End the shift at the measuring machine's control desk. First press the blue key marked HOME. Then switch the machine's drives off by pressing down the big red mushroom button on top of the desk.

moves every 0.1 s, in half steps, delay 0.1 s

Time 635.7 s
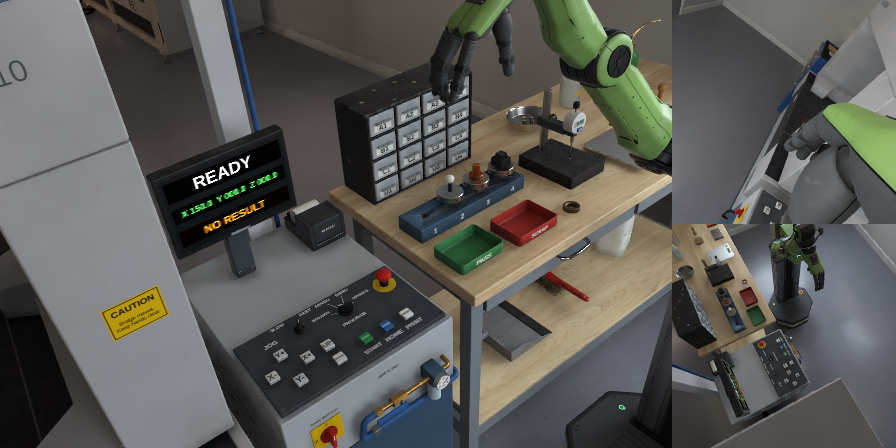C536 R540589453501600499417500445096t515488623i521606624m504606625r487607622e596599488

Rt545536498i502518491m500514497r499507498
Rt558565481i504527484m500523494r498516493
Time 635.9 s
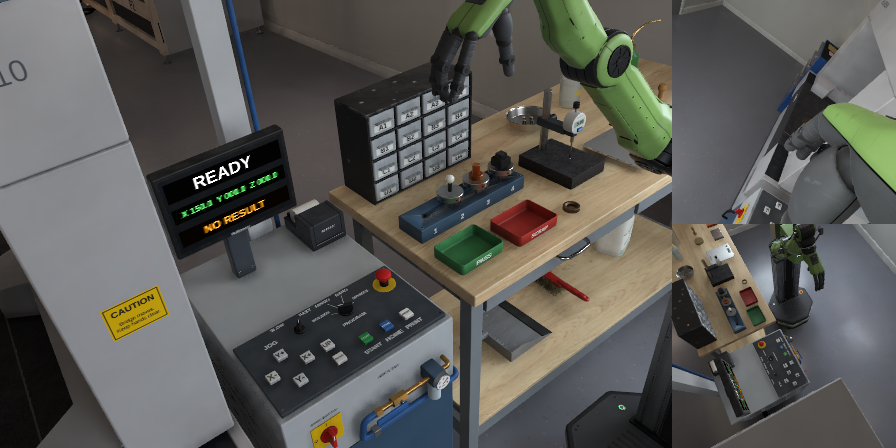C536 R541589453501600499417500445096t525493625i522609623m504608625r487607622e596599488

Rt539585461i504530477m500534485r496530483
Rt500580454i503519484m501528484
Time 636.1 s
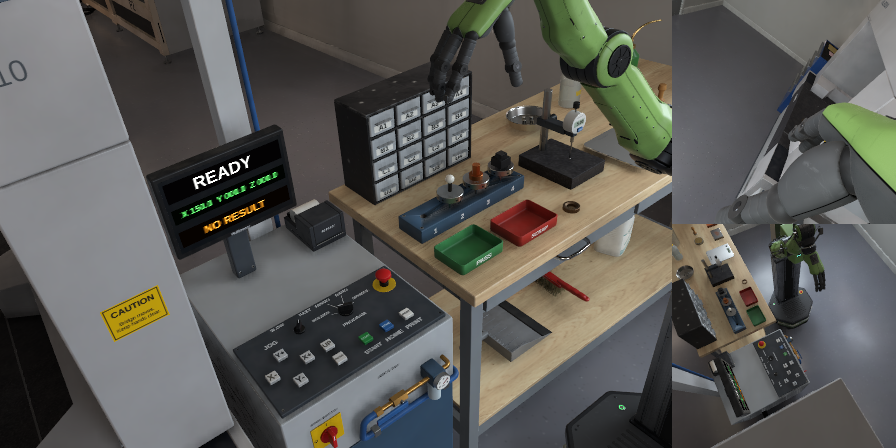C536 R541589453501600499417500445085t561522621i523622616m504621623r486615619e596599488

Rt479552469m501520484r497519484
Rt481522489i501501498m500510491r499508492
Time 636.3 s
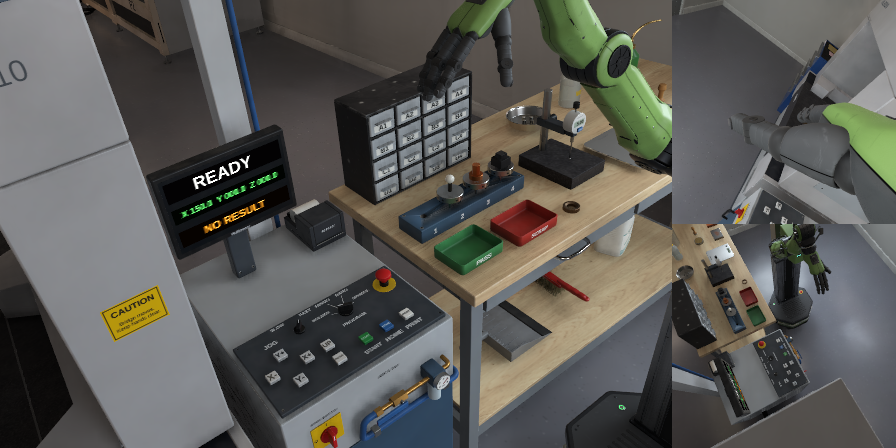C536 R540589453501600499417500445038t573590580i526641601m504646609r484637605e596599488

Rt492503501i497492508m500499501
Rt496488510i491464524m499462521r500481514
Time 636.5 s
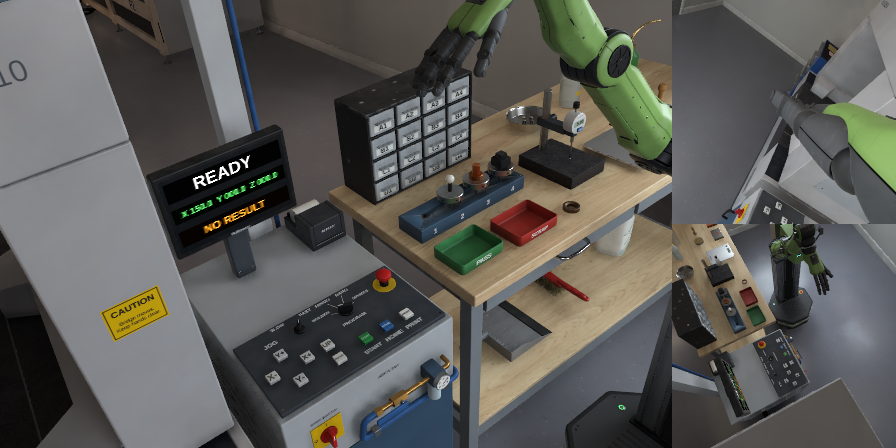C536 R540589453501600499417500444030t560602575i526640601m504652603r483643599e596599488

Rt490474513i490432527m500413511r503435519
Rt479462508i495423514m501406473r506405488
